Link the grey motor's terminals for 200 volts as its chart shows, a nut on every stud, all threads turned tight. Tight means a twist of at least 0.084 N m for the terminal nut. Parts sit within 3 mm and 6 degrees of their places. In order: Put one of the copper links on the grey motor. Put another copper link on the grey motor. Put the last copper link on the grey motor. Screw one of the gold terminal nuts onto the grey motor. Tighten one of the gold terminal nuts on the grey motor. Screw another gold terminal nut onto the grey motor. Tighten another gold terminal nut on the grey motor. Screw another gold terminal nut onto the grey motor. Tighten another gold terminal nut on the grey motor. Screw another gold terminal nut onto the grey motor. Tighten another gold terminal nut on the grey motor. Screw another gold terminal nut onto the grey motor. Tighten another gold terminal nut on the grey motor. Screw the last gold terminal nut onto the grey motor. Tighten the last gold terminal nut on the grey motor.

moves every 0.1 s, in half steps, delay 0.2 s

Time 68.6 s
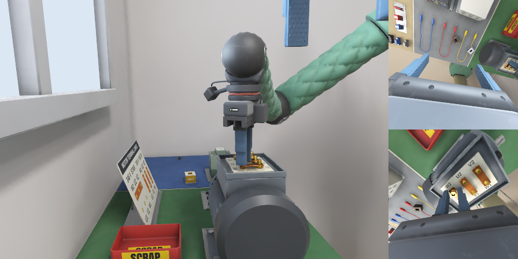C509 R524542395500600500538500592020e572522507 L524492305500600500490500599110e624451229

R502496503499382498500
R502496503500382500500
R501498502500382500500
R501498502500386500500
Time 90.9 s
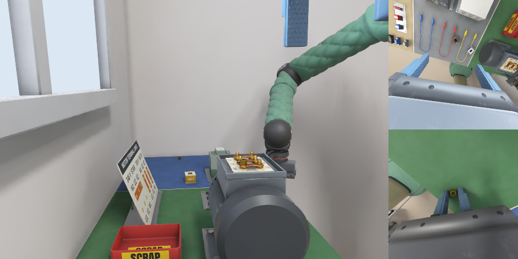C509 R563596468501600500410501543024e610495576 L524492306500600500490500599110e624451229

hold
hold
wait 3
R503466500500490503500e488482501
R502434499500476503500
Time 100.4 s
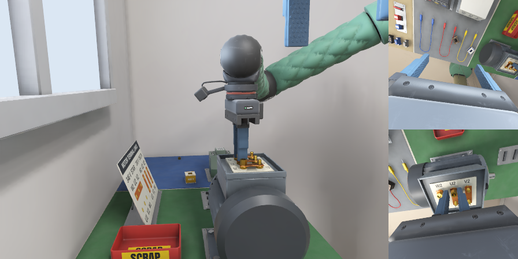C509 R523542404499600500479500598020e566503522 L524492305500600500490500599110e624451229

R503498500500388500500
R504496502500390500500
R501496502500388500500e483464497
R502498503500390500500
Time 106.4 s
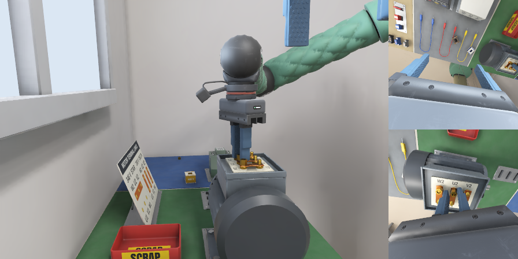C509 R523542404500600500449500586020e564499523 L524492305500600500490500599110e624451229

R504498502500392500500e482464496
R501496502500388500500
R502496503500388500500
R502498503500388500500
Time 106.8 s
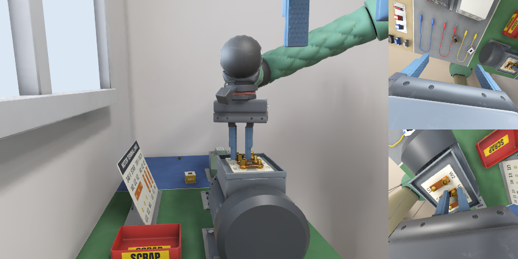C509 R523542404500600500402500521020e561492524 L524492305500600500490500599110e624451229

R502496503500388500500
R501496502500388500500e485468493
R501496502500390500500
R501498502500390500500
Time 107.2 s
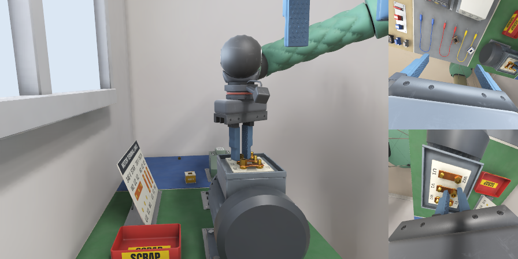C509 R524542404500600500419500441020e559485525 L524492305500600500490500599110e624451229

R502498503500390500500
R504496502500388500500
R504496502500390500500e487470492
R501496502500390500500
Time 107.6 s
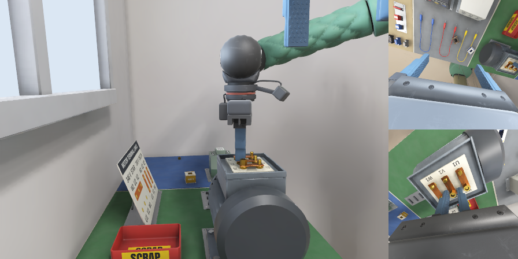C509 R523542404500600500489500401020e557478525 L524492305500600500490500599110e624451229

R501496502500386500500
R504498502499410498480
R501496502499454498500
R502498503500486500500
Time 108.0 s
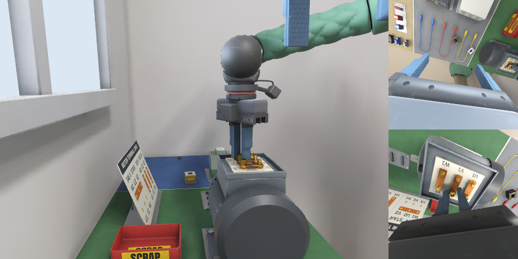C509 R524542404500600500565500424020e555472525 L524492305500600500490500599110e624451229

R504498499
hold
hold
R504498499500548500500
R504498499498594501500
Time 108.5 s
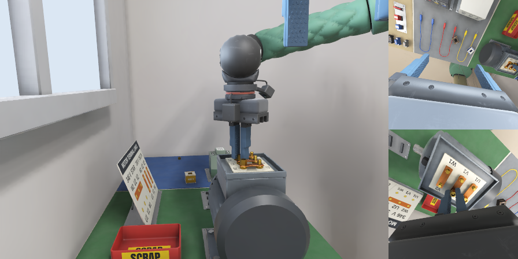C509 R523542404500600500574500432012e555471525 L524492306500600500490500599110e624451229

R504498499498612501500e504528492
R504498499498614501500
R504498499500612500500
R504498499499614498500
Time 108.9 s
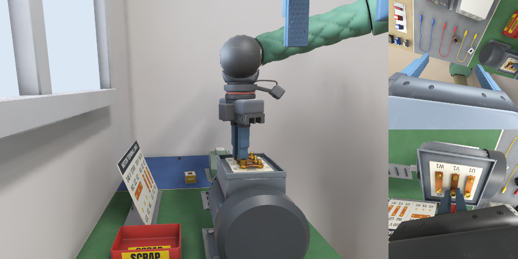C509 R523542404500600500528500404012e556474526 L524492305500600500490500599110e624451229

R504498499497616500500
R504498499498616501500e506532491
R504498499498614501500
R504496499499614498500
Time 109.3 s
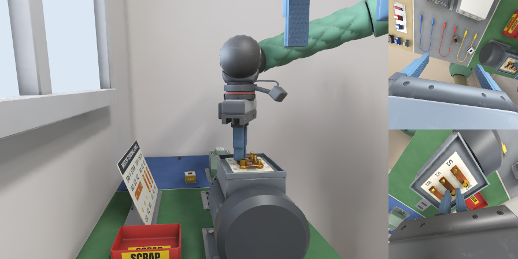C509 R523542404500600500449500414012e558481526 L524492305500600500490500599110e625451229

R504496499497612500500
R504496499497612500500e508534487
R504496499498614501500
R504496499498614501500
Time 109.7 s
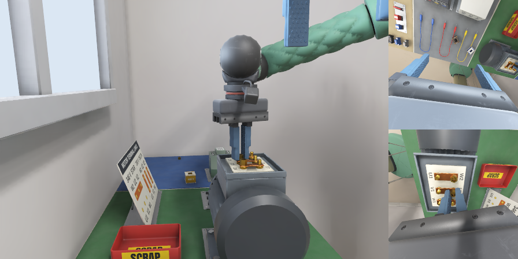C509 R523542404500600501402500480012e560487525 L524492305500600500490500599110e624451229

R504496499497614500500
R504496499497612500500e511538485
R504496499497614500500
R504496499497618500500
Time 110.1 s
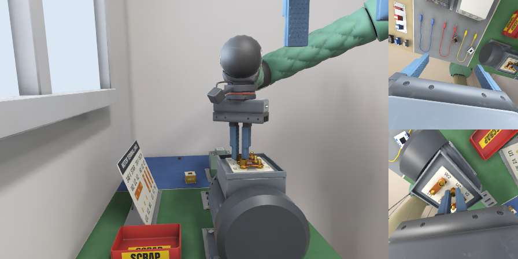C509 R523542404500600501419499559012e562495524 L524492305500600500490500599110e625451229

R504496499498618501500
R504496499498618501500e515544477
R504496499497618500500
R504496499497620500500
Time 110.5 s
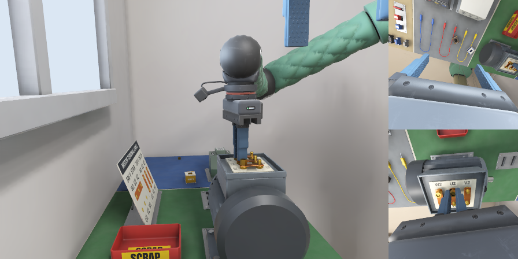C509 R523542404500600501491499600012e566503522 L524492305500600500490500599110e625451229

R504496499497618500500e519550471
R504496499497622500500
R503496500498604501510
R503496500500562500508
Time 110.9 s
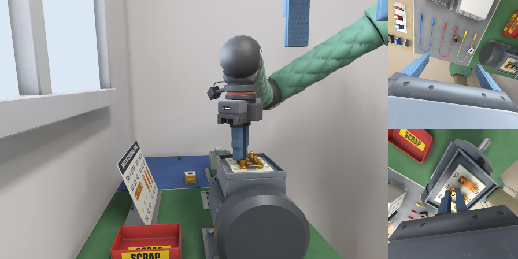C509 R523542404500600501571500571012e570513518 L524492305500600500490500599110e625451229

R504496499499522498500
R501498502497506500500
R501498504498488501500
R501498504500446500500e480470507
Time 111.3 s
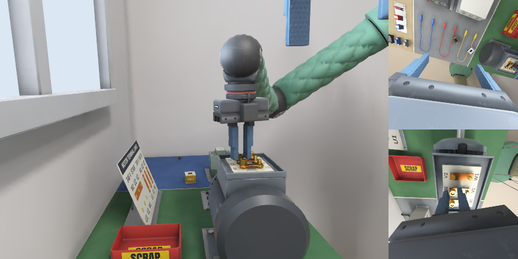C509 R524542403500600501595500530020e573519515 L524492305500600500490500599110e624451229

R502498503500408500500
R501496502500390500500
R503496500500388500500
R502496503500386500500e474452509
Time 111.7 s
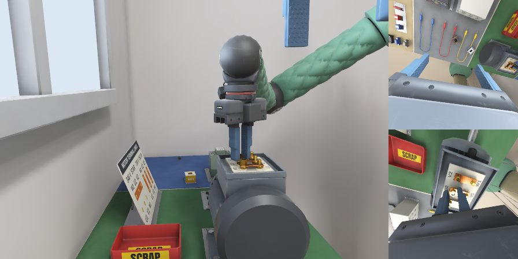C509 R523542404500600500578500562020e571514518 L524492305500600500490500599110e624451229

R504496502500388500500
R501496502500388500500
R502498503499388498500
R502496503499388498500e480460503
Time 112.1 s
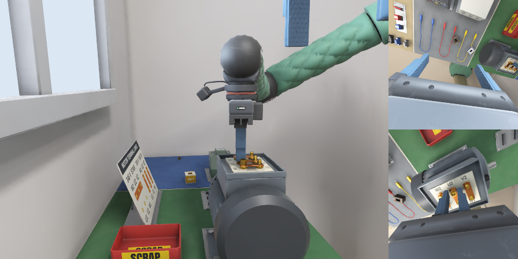C509 R524542404499600500506500600020e566504522 L524492305500600500490500599110e624451229

R501496502500388500500
R501496502500388500500
R504498502500386500500
R502496503500388500500e483464497
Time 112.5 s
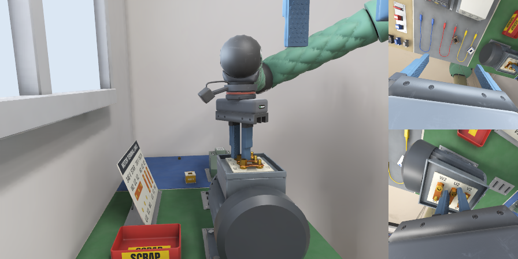C509 R523542404500600500430500572020e563496524 L524492305500600500490500599110e624451229

R502496503500388500500
R501496502500390500500
R501498502500390500500
R501498502500388500500e485468493
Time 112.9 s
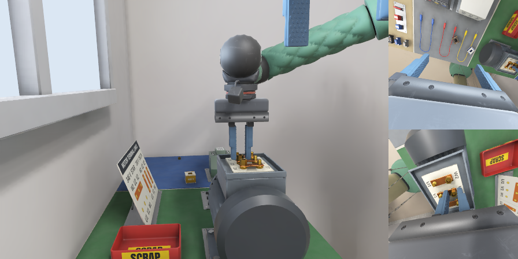C509 R524542404500600500400500495020e560488525 L524492305500600500490500599110e624451229

R502496503500388500500
R504496502500386500500
R504496502500402500480
R501496502498444501500
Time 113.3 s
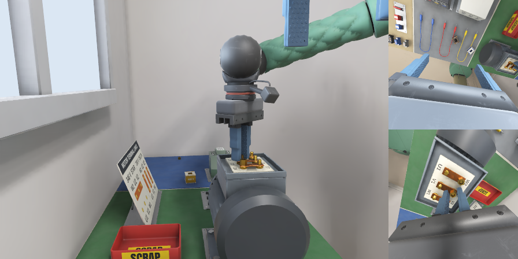C509 R523542404500600500436500423020e557481525 L524492305500600500490500599110e624451229

R501498502498482501500
hold
hold
hold
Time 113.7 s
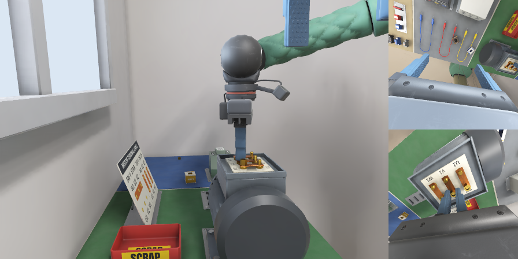C509 R524542404500600500478500402012e557478526 L524492306500600500490500599110e624451229

hold
hold
R503498500500548500500
R503498500500596500500e502522489
R503498500500612500500
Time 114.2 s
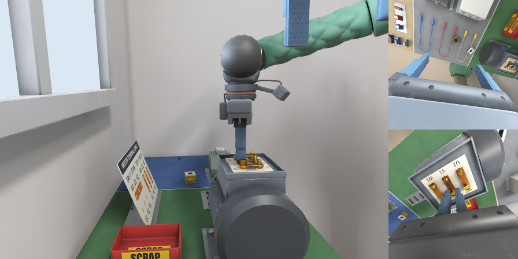C509 R524542404500600500474500403012e557478526 L524492305500600500490500599110e624451229

R503498500498614501500
R503498500498614501500
R503498500497616500500
R503498500497616500500
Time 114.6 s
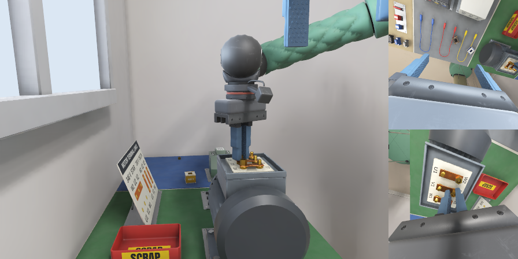C509 R523542404499600501412500453012e558483525 L524492305500600500490500599110e624451229

R504498502499616498500e508534487
R504498502500614500500
R504498502500616500500
R506498501498614501500
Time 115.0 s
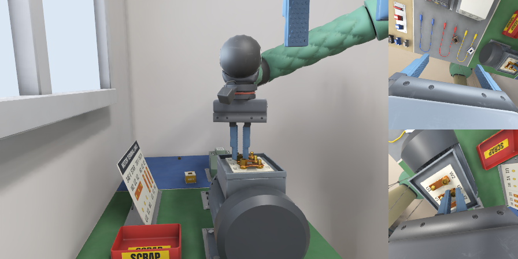C509 R523542404500600500407500536012e561490525 L524492305500600500490500599110e624451229

R506498501497616500500
R506496501497614500500e513540481
R506496501499612498500
R506496501499596498500
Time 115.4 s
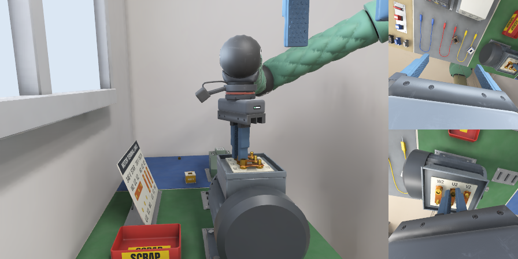C509 R523542404499600500465500594012e564499523 L524492305500600500490500599110e624451229

R507496500499578498500
R507496500499568498500
R506496498497568500500e507526482
R504496499498568501500e497504490
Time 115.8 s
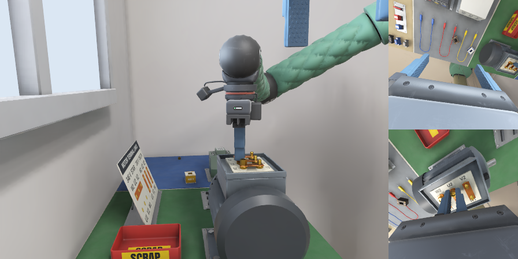C509 R523542404500600501529500596012e567506521 L524492305500600500490500599110e625451229

R503496500500564500500e491490494
R503496500499542498500
hold
hold
